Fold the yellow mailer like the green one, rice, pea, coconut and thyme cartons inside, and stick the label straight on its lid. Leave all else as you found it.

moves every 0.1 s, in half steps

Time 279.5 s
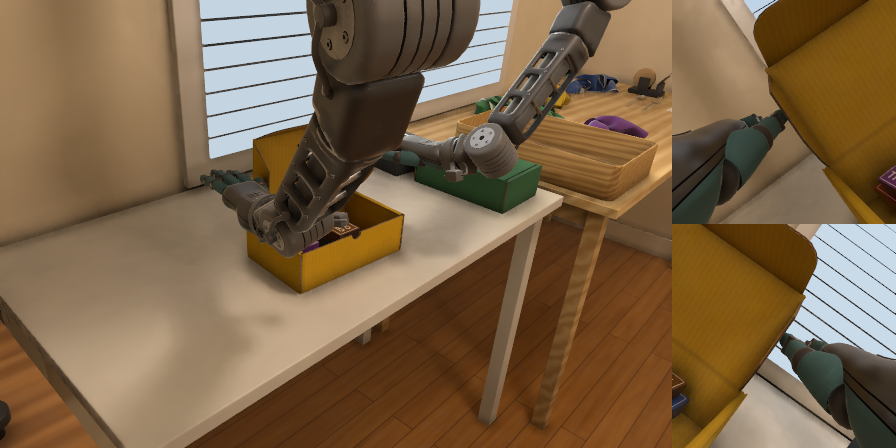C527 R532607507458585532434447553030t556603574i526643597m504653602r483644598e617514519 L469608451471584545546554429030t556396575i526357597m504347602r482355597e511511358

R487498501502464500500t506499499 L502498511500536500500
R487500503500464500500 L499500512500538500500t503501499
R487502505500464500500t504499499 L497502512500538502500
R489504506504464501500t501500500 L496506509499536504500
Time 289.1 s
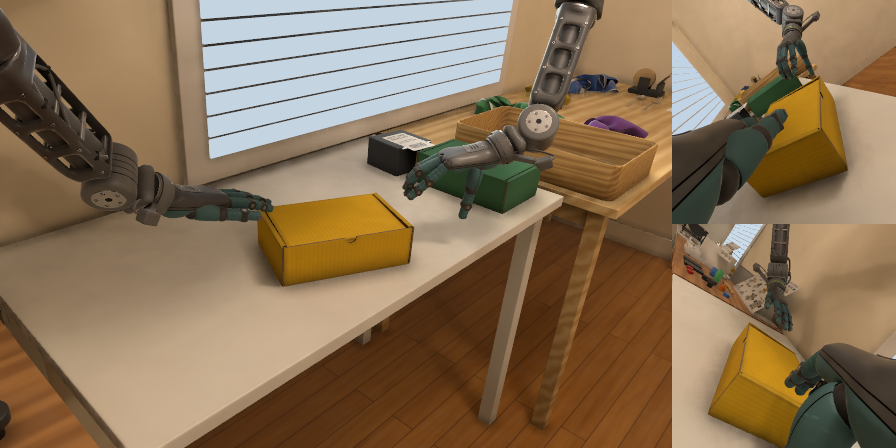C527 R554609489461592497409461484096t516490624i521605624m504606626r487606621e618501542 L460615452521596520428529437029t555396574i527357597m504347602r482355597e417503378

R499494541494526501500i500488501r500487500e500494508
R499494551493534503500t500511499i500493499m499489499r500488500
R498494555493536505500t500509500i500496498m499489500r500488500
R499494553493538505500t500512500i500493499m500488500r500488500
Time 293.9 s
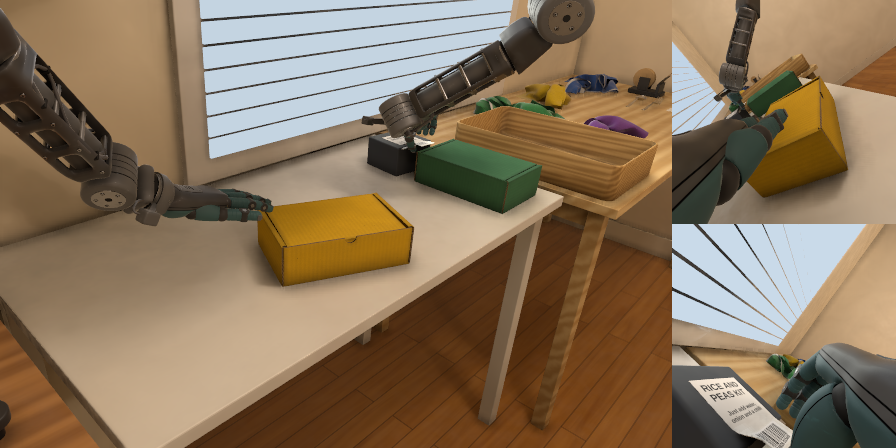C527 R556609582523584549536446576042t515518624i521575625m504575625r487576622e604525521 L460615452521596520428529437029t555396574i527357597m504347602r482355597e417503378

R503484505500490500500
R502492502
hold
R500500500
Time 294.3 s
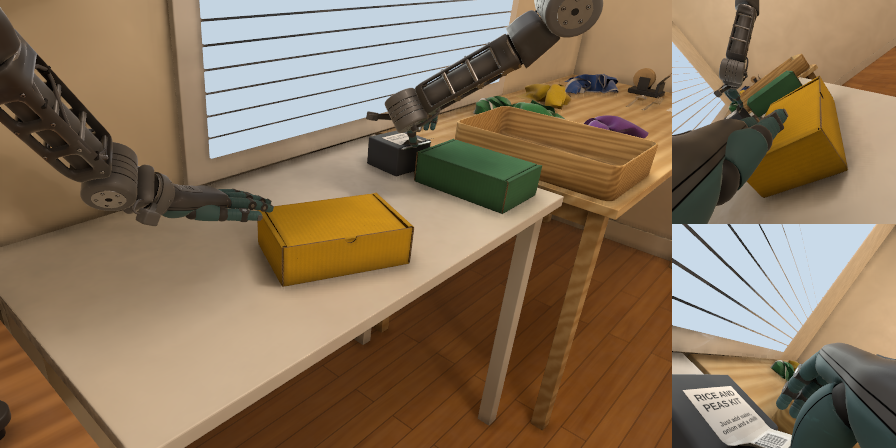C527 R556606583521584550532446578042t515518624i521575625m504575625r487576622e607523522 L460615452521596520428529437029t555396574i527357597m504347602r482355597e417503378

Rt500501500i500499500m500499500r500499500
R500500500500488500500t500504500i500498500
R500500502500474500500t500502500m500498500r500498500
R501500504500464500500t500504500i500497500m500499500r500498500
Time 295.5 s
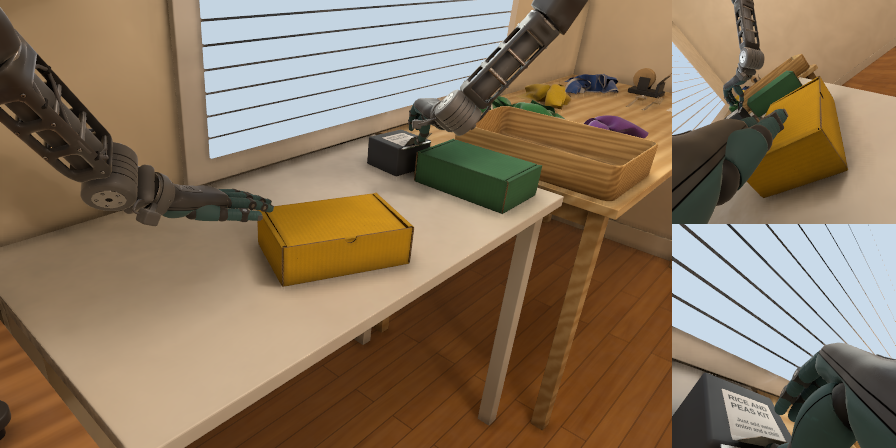C527 R555607584488584553480446581029t515526624i521569625m504571625r487569621e617506538 L460615452521596520428529437029t555396574i527357597m504347602r482355597e417503378

R502502502500464502500t500508498i500495499m500497499r500496500
R504500501500464500500t500501500i500498500m500497500
R504502499500464500500t500505499i500497500m500498500r500497500
R504502501500462500500t500498501i500499501r500498500
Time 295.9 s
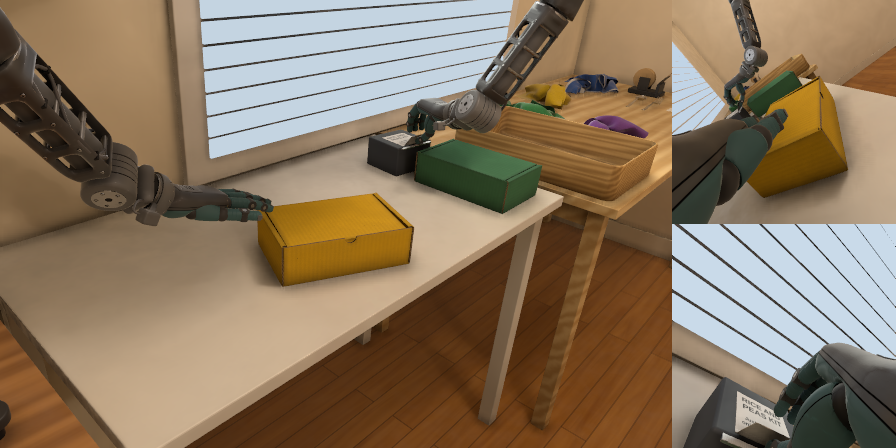C527 R555607584474584548459446573023t515529624i521566625m504568625r488565621e617500544 L460615452521596520428529437029t555396574i527357597m504347602r482355597e417503378

R504502501500464500500t500502501i500495500m500495500r500495500
R504502499502476500500t500502501i500495500m500496500
R505504495503490503500t500504500i500494500m500496500r500495500
R503504495503498503500t500505500i500495500m500495500r500496500
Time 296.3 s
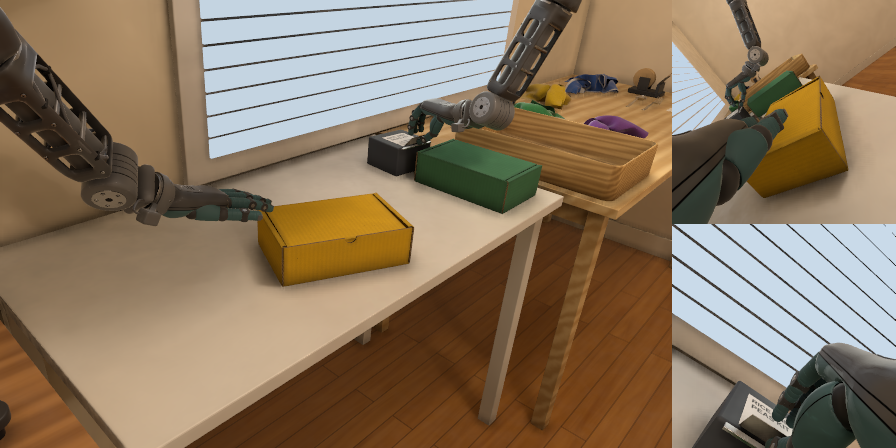C527 R556608584465583543447445564015t515531625i521560626m504563625r488560622e617498547 L460615452521596520428529437029t555396574i527357597m504347602r482355597e417503379

R503504497503500503500t500505500i500494500r500495500
R503504497503500503500t500505500i500494500m500495500r500495500
R503504495503500503500t500505500i500494500m500495500r500495500
R503502497t500505500i500495500m500495500r500495500
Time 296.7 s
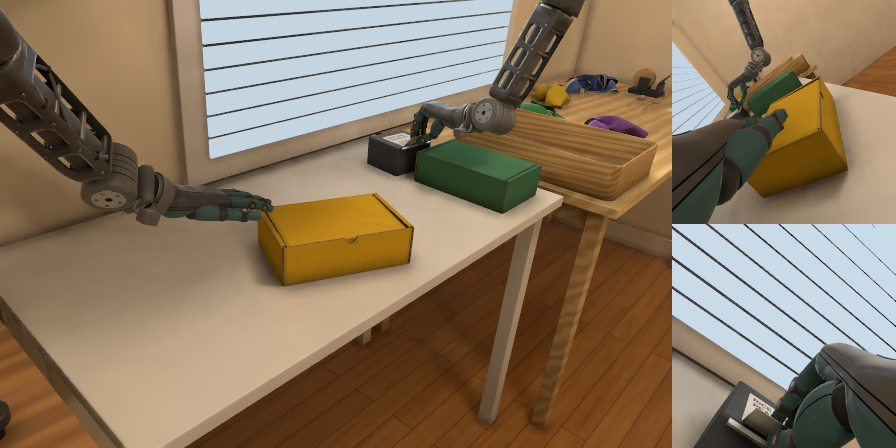C527 R556608583463581545448442563003t515537625i521553626m504557625r487554622e617500546 L460615452521596520428529437029t555396574i527357597m504347602r482355597e417503379

Rt500505500m500495500r500497500
Rm500495500
Rt500507497i500494498m500499499r500499499
Rt501515494i499490496m500499498r500497499
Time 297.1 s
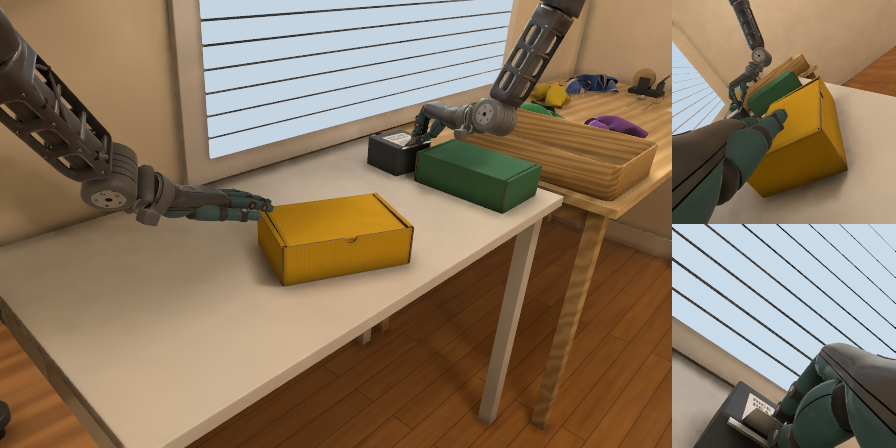C527 R556608583463581545448442562000t516539625i521552626m504552625r487552622e617500546 L460615452521596520428529437029t555396574i527357597m504347602r482355597e417503379

Rt502521491i498486494m500497497
R500500498502500502500r501497499
R503490497507500506500r501496498
R505480495512502511500
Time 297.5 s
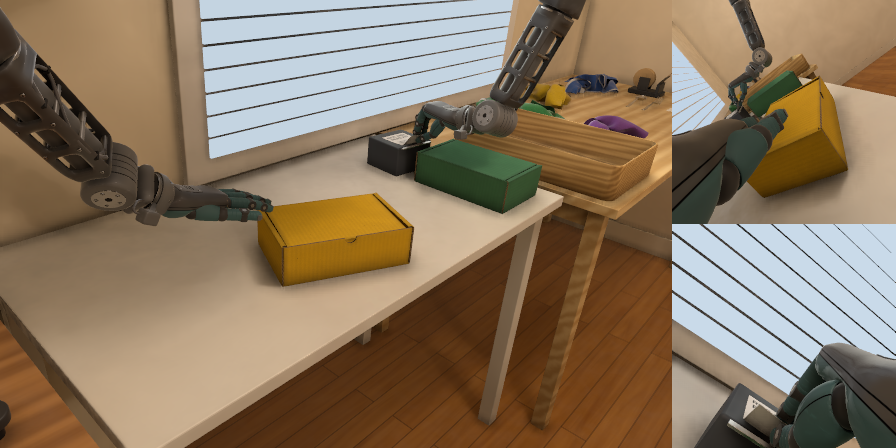C527 R556608582461579547449439561000t514541624i518551626m504552624r488550621e617500545 L460615452521596520428529437029t555396574i527357597m504347602r482355597e417503379

R505464497512502511500r500498499
R502452500507500506500
R496440507503500503500e507452534
R494434509e503442544
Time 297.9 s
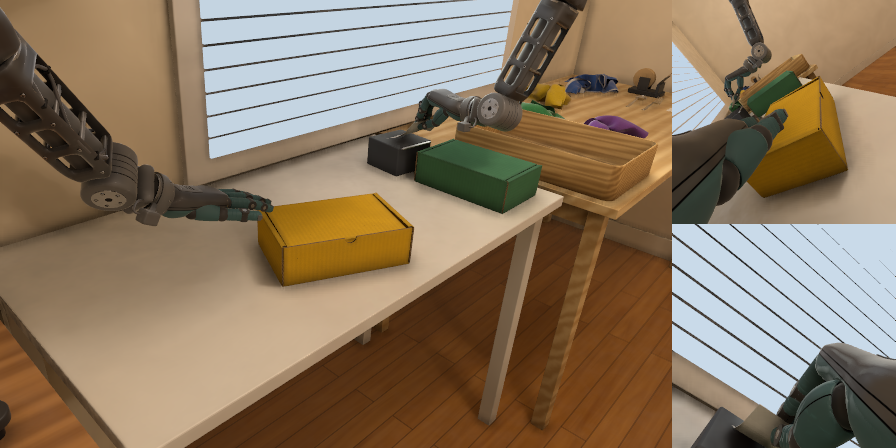C527 R556598583458575552453433558000t514541624i518551626m504553624r488548620e618495548 L460615452521596520428529437029t555396574i527357597m504347602r482355597e417503379

R502422498e499426553
R509410486e488414565
R509434486e482436553
R503472495
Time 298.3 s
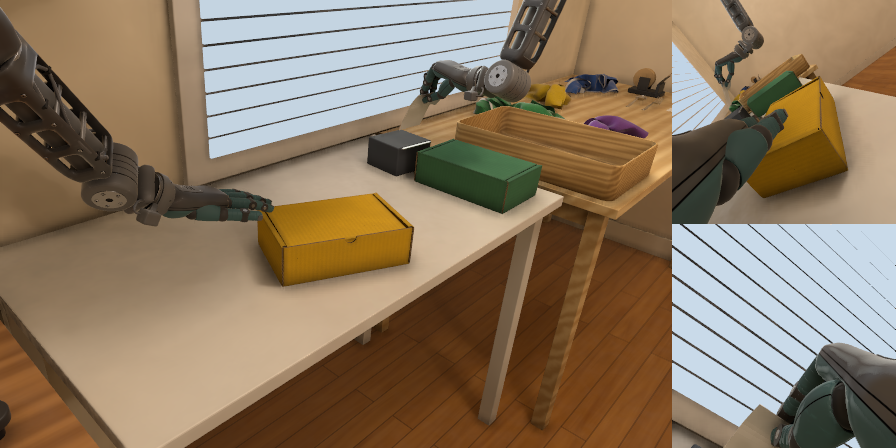C527 R558582581458575552453433558000t514541624i518551626m504553624r488548620e616479560 L460615452521596520428529437029t555396574i527357597m504347602r482355597e417503378

hold
hold
R481500463500486498500e498504502
R461502424499474496500e498508500
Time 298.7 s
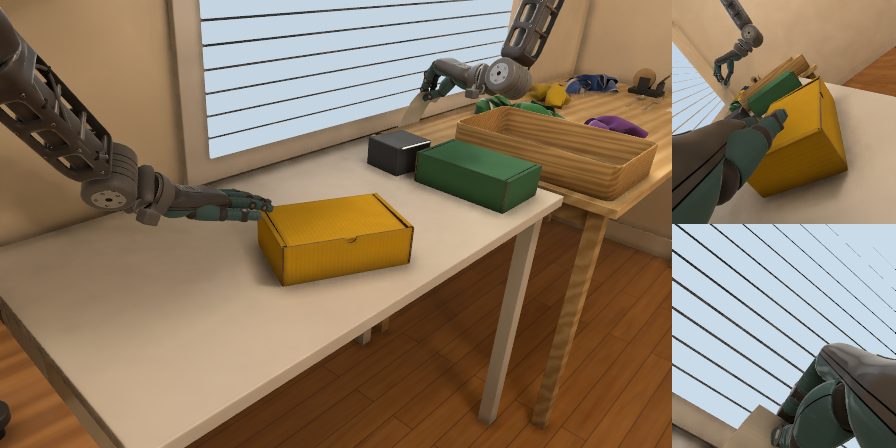C527 R556581579456575550451433556000t514541624i518551626m504553624r488548620e616479560 L460615452521596520428529437029t555396574i527357597m504347602r482355597e417503378

R451502405499470494500
R451502405499470494500
R453502406499468496500
R452502408497468495500
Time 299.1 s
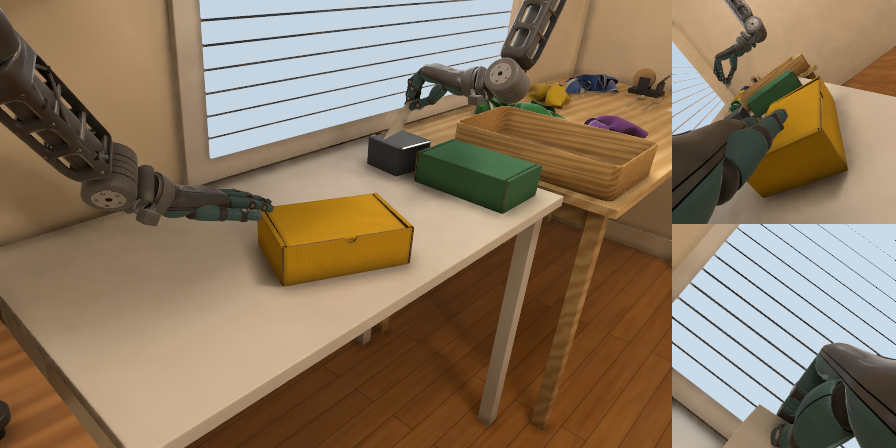C527 R546582558450577540437436544000t514541624i518551626m504553624r488548620e617482558 L460615452521596520428529437029t555396574i527357597m504347602r482355597e417503378

R452502408497468495500
R452502408497468495500i502485494
R453502406497468495500
R450500407499468496500t502518493i499487495
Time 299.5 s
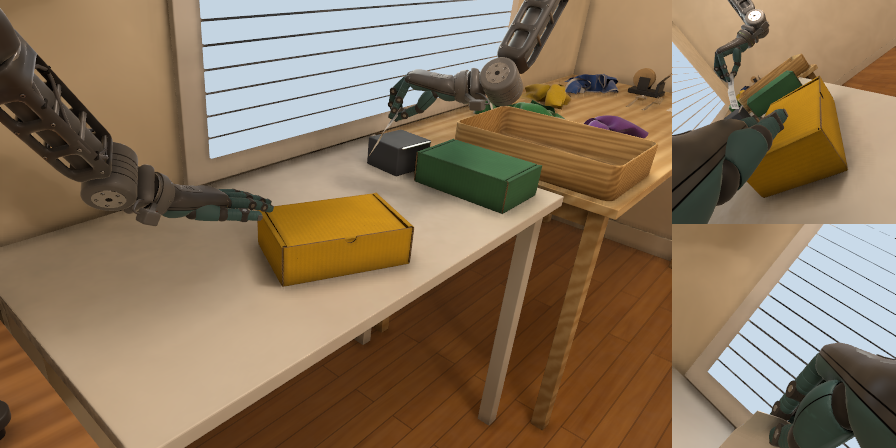C527 R535582538445579526426439530000t515543624i525548625m504553624r488548620e618486555 L460615452521596520428529437029t555396574i527357597m504347602r482355597e417503378

R450500407497470495500i495493497m501495498r500499500
R452502410497470493500r501496498
R452502408497468493500t506514494i498491496
R452502408499468496500
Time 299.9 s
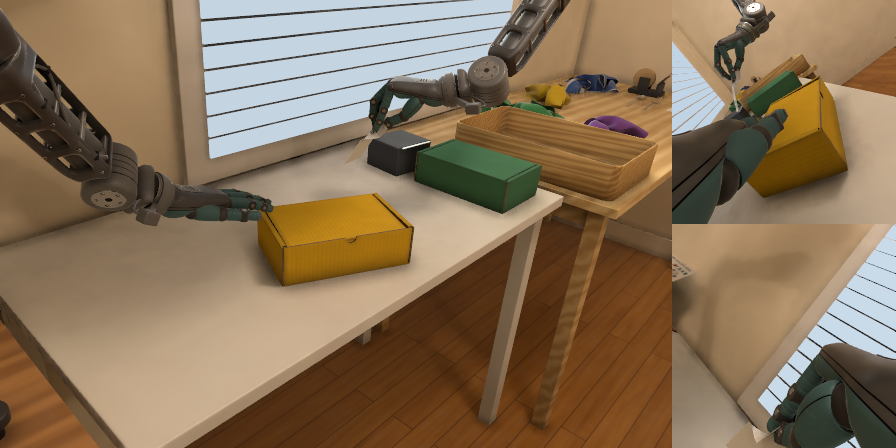C527 R525583518445582513419443513000t512544623i522548625m504553624r488548620e618492550 L460615452521596520428529437029t555396574i527357597m504347602r482355597e417503378

R450500407499468496500
R450502407497468495500t507516493r500499500
R450502409497470493500
R450502409497470493500
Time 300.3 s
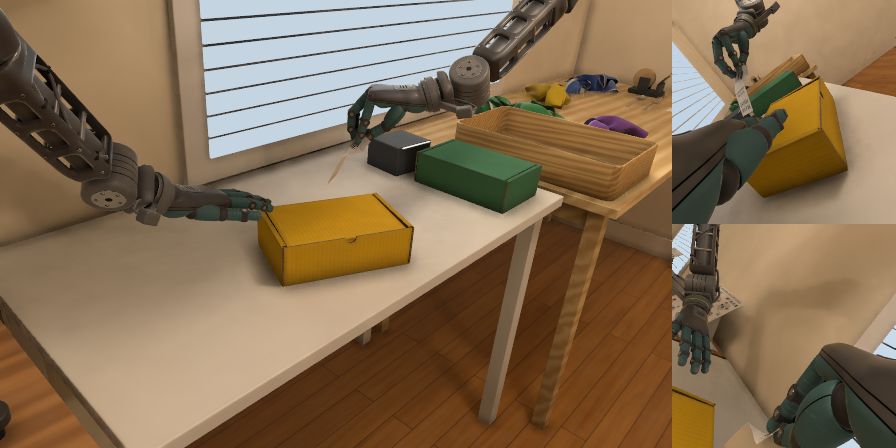C527 R514583498446584500416446495000t512544623i522547624m504553624r488548620e617501543 L460615452521596520428529437029t555396574i527357597m504347602r482355597e417503378

R450500407497468495500t508516494r501498499
R452502410497468495500
R458508419497472495500
R471516434497478495500t509516493
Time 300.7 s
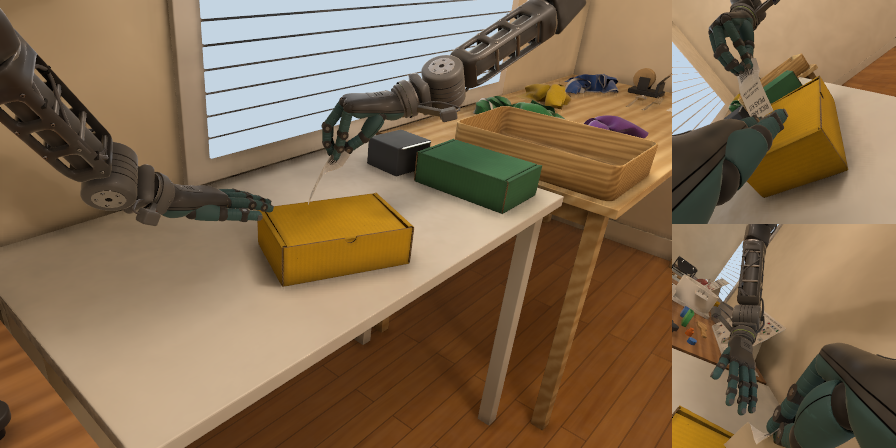C527 R505584479450586488417449477000t513544623i522547625m504553624r488548620e615511532 L460615452521596520428529437029t555396574i527357597m504347602r482355597e416503378

R495534466498486498500
R519548496
R533552517t510516494
R537546516t511517493m500495497
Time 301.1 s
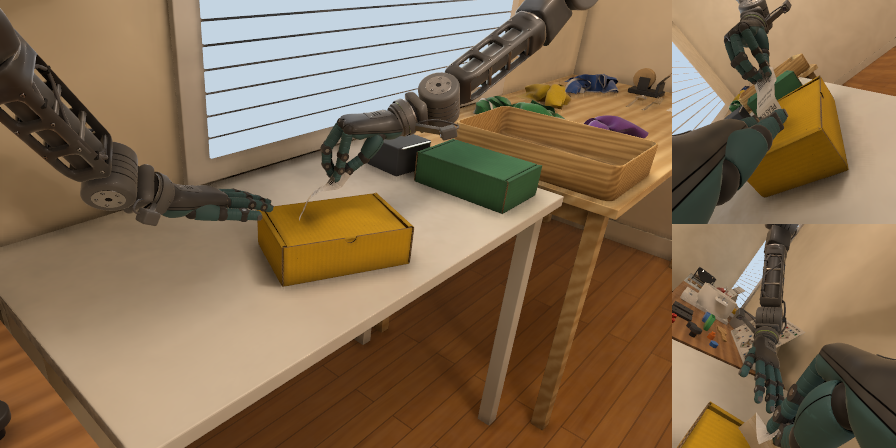C527 R507593475452586484418450472000t513543623i522547624m504552624r488546620e610515537 L460615452521596520428529437029t555396574i527357597m504347602r482355597e417503378

R536544514t504516494m500498499r499502501
R532542513t503513496i498493498m500499500
R530542513500500498500t504513495
R527538510t505514495i498493497m500497499
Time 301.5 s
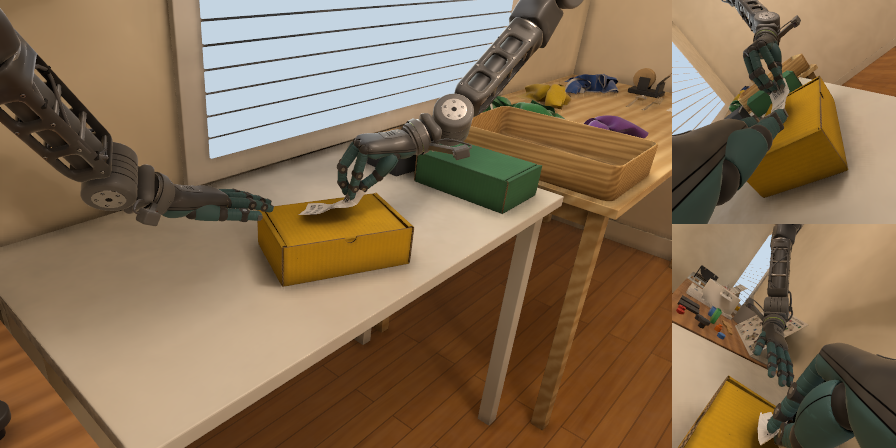C527 R514602478452586484418450472000t512544623i521548625m504553624r488548621e606515542 L460615452521596520428529437029t555396574i527357597m504347602r482355597e417503378

R517524506i498490496m500496498
hold
Ri499489495
Rt506514495m501496499
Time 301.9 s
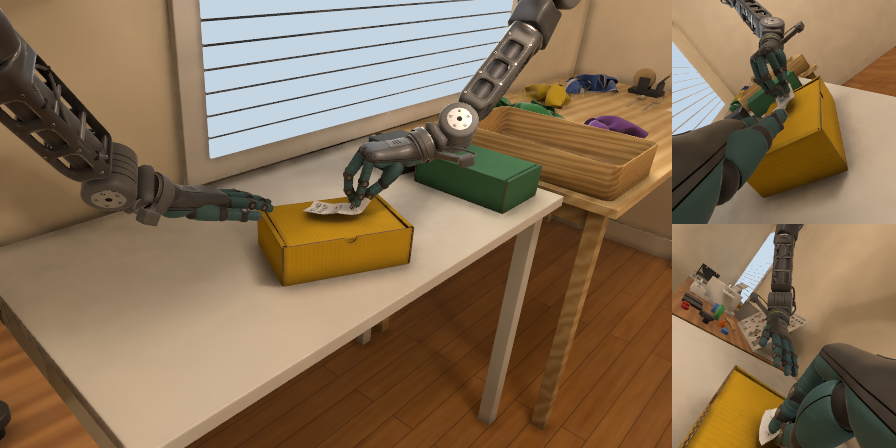C527 R516605479453587484418450472000t511544623i520548625m504552624r488548621e605515543 L460615452521596520428529437029t555396574i527357597m504347602r482355597e417503378

R500496500500500502500
R502482500495502515500
R502468502492502529500
R503468503488502534500
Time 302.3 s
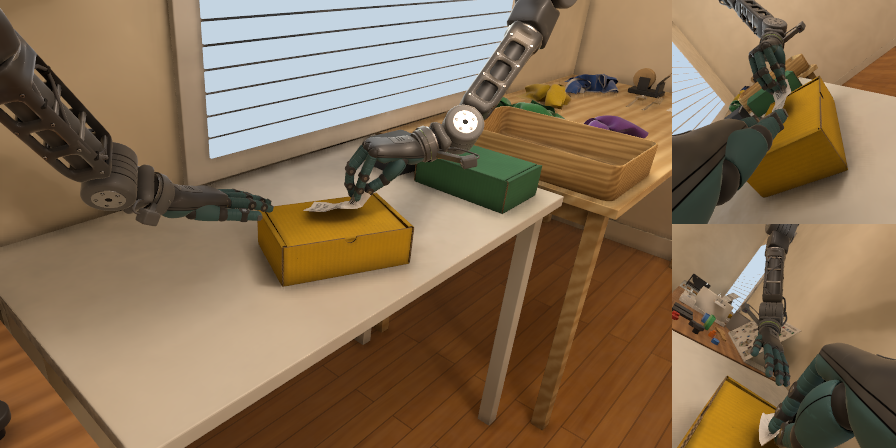C527 R516601479444581482423441475000t511544623i520548625m504552625r488548621e604515545 L460615452521596520428529437029t555396574i527357597m504347602r482355597e417503378

R503474503488502536500t506515494i499489495m500496498r500499500
R504482501488500536500t506517493i499487495m500495498
R504488501488500536500t507518493i500488495
R502492500488500536500i500487495
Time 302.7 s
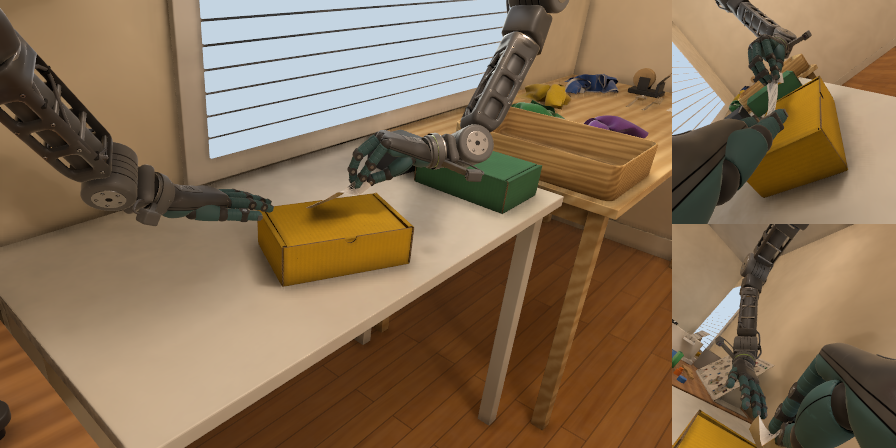C527 R516596479425561476442421481000t511544623i520548625m504552625r488547621e600519545 L460615452521596520428529437029t555396574i527357597m504347602r482355597e417503378

R502494500488500534500r500499500
R500496500493500521500
R500500500498500508500i498490495m501494497
hold
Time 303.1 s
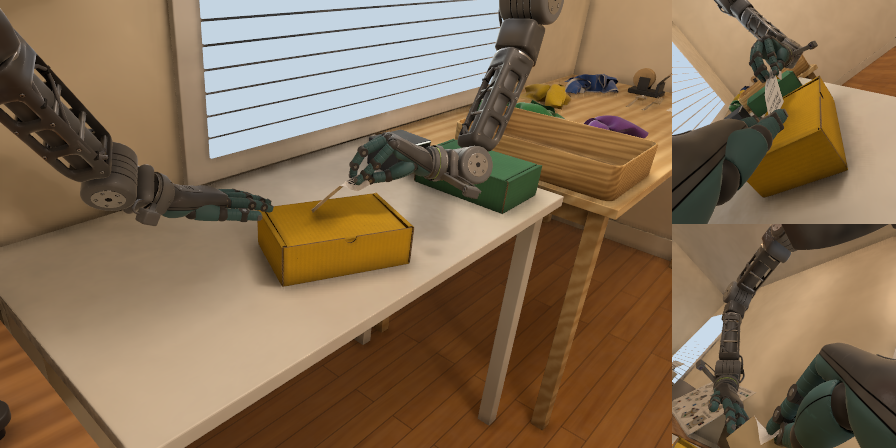C527 R516594479416547473455412486000t512544624i522546624m504552625r488546621e596523542 L460615452521596520428529437029t555396574i527357597m504347602r482355597e416503378

R500500500
Rt506519493i497493497r500499500
hold
R500502500505498503500
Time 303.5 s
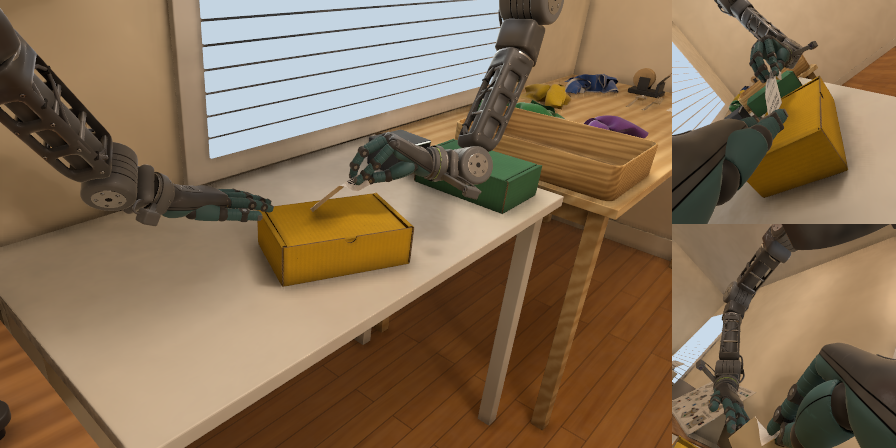C527 R516594479416547473455412485000t511544624i520546624m504552625r488546621e596523542 L460615452521596520428529437029t555396574i527357597m504347602r482355597e417503378

R498506500515492507500t508519492i499490495r501499500e485502511
R498508502522486511500
R498508502524484511500
R500508500524484511500
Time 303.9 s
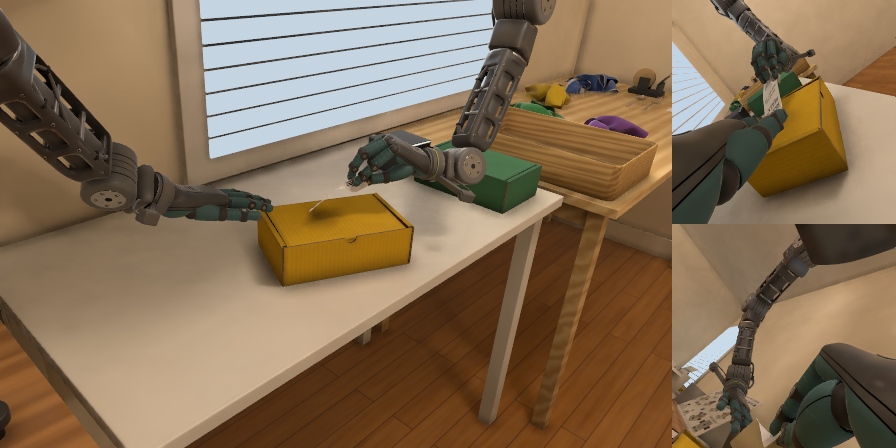C527 R516596479415545472463412470000t510544624i519547624m504553625r488545621e594523544 L460615452521596520428529437029t555396574i527357597m504347602r482355597e417503378

R498508500524484513500
R496510501524486513500t510518493m500492496
R496508499524486511500
R498508498524484511500
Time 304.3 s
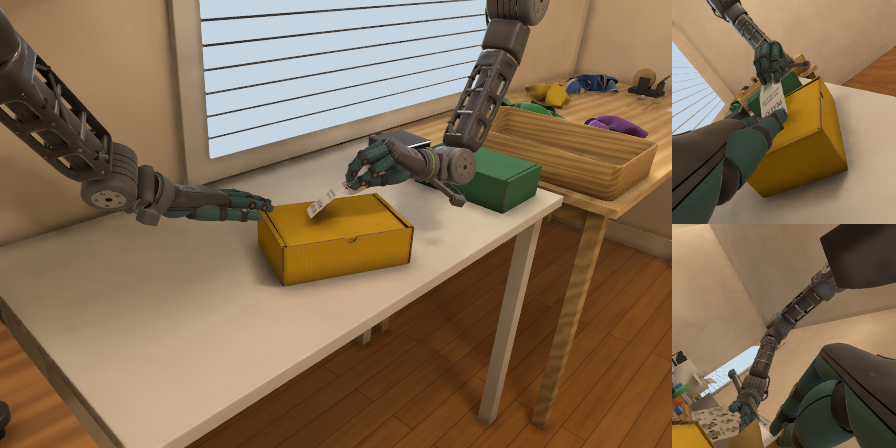C527 R515597479414542471475416452000t509544623i518547624m503552625r488545621e591523546 L460615452521596520428529437029t555396574i527357597m504347602r482355597e417503378

R500508500524484511500
R498510502520486511500
R498514500517490508500
R496520499511494506500
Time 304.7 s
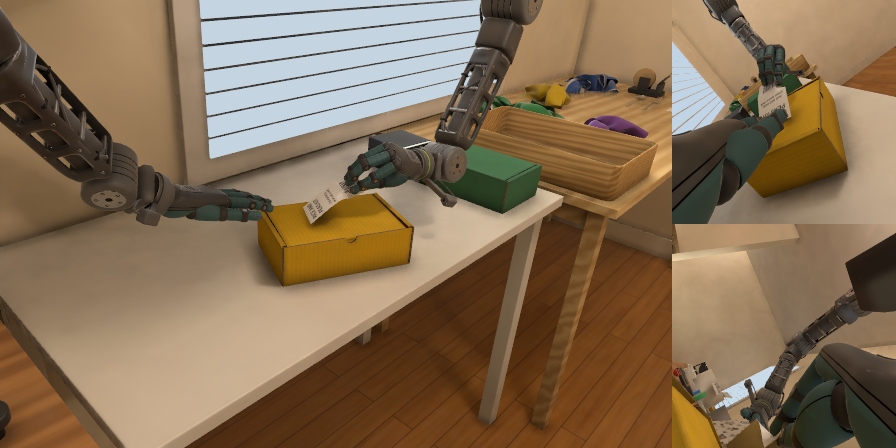C527 R515600479414540469487423437000t509544623i518547624m503552625r488545621e589523548 L460615452521596520428529437029t555396574i527357597m504347602r482355597e417503378

R496522499
R496518499
R498510500
hold
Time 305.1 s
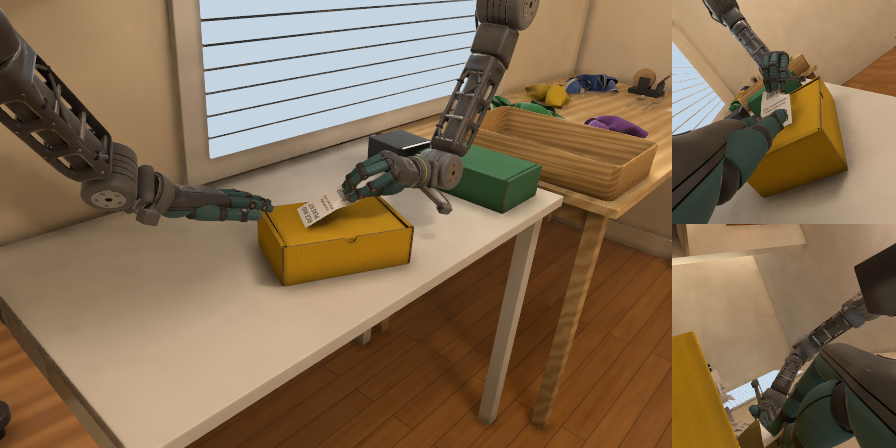C527 R514603478414539468489424436000t509544623i518547624m503552625r488545621e587526546 L460615452521596520428529437029t555396574i527357597m504347602r482355597e417503378

hold
hold
R504494499500492500500
R506490499500484500500
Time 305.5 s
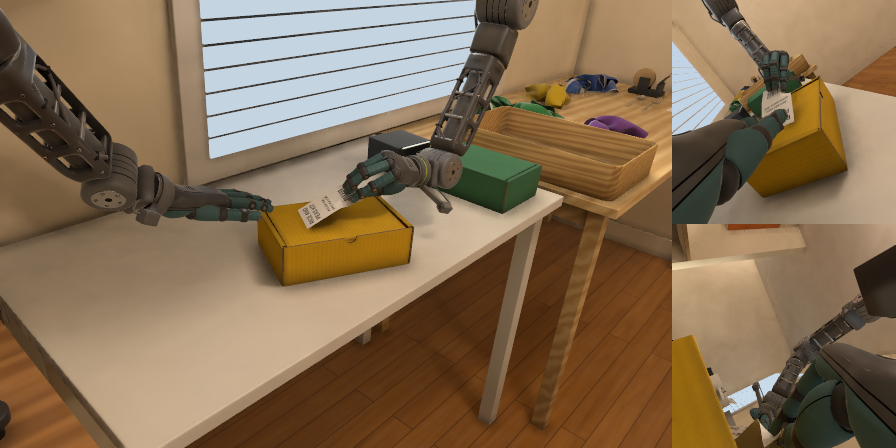C527 R515603478415539465491424436000t509544623i518547624m503552625r488545621e586525547 L460615451521596520428529437029t555396574i527357597m504347602r482355597e417503378

R505498503500482500500
R504508501500486500500
R502508498500492500500
hold
